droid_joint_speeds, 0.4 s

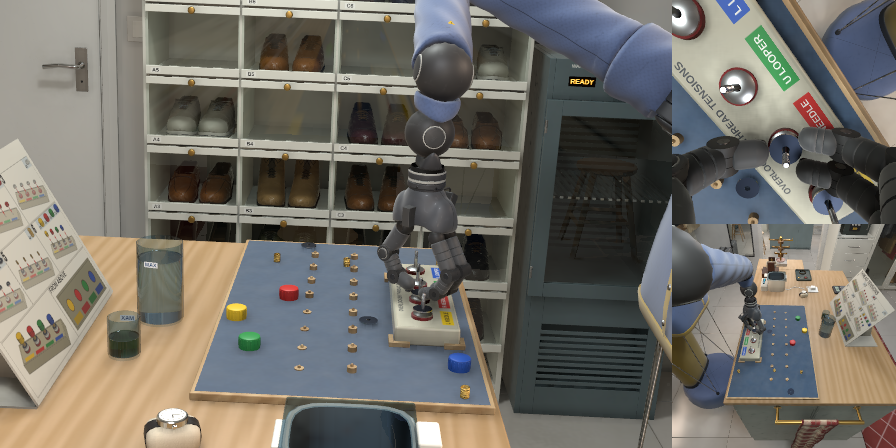R joints 120 31 -118 136 -65 9 48, 522 -114 56, -1 -1 -100, -80 61 0, 23, tips 0 -24 159, 15 21 160, -15 22 160. Torso joints 637. Camera 563 1376 610, 6 -96 -29, -100 -8 4

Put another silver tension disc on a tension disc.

[0.02, 0.01, 0.02, 0.00, -0.01, 0.03, 0.00, 0.81, 0.000, 0.000, 0.000, 0.000, 0.003, 0.000, 0.000, 0.003, 0.000, 0.000]
